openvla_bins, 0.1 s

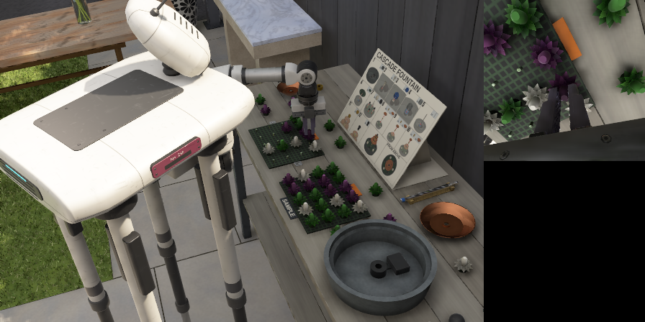R 232 -105 1892, 11 80 60, 99 -8 -7, 12. Base. Camera 1959, -10 -79 -60

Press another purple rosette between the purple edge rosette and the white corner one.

128 132 130 128 128 128 0 128 128 128
